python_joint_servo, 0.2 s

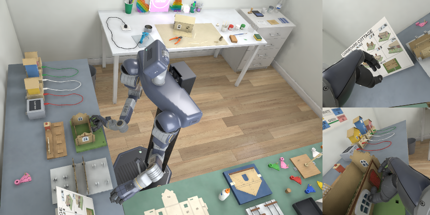R joints -44 -26 -6 107 112 95 -7, 337 -229 791, 86 -14 -50, -16 -99 0, 29, tips 16 16 107, 16 76 108, 6 44 67, -10 41 59, -21 41 54. L joints 23 0 28 132 40 -88 -35, 380 341 931, 34 0 -94, -94 0 -34, 18, tips 15 -30 125, 23 -63 125, 6 -63 126, -9 -40 65, -22 -39 60. Torso joints 549. Base. Camera 587 752 2147, -43 -52 -74, -86 47 17
right.servo_j([-0.769, -0.447, -0.098, 1.859, 1.957, 1.661, -0.121])
right.gripper.move(0.029)
right.move_thumb(0.016, 0.016, 0.107)
right.move_index(0.016, 0.076, 0.108)
right.move_middle(0.006, 0.044, 0.067)
right.move_ring(-0.010, 0.041, 0.059)
right.move_little(-0.021, 0.041, 0.054)
left.servo_j([0.397, 0.008, 0.480, 2.304, 0.700, -1.544, -0.606])
left.gripper.move(0.018)
left.move_thumb(0.015, -0.030, 0.125)
left.move_index(0.023, -0.063, 0.125)
left.move_middle(0.006, -0.063, 0.126)
left.move_ring(-0.009, -0.040, 0.065)
left.move_little(-0.022, -0.039, 0.060)
torso.move(0.549)
base.move(0.000, 0.000, 0.000)

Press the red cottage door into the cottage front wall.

right.servo_j([-0.770, -0.459, -0.116, 1.870, 1.952, 1.677, -0.113])
right.move_ring(-0.011, 0.041, 0.059)
right.move_little(-0.021, 0.041, 0.055)
left.gripper.move(0.019)
left.move_index(0.024, -0.063, 0.125)
left.move_ring(-0.009, -0.040, 0.066)
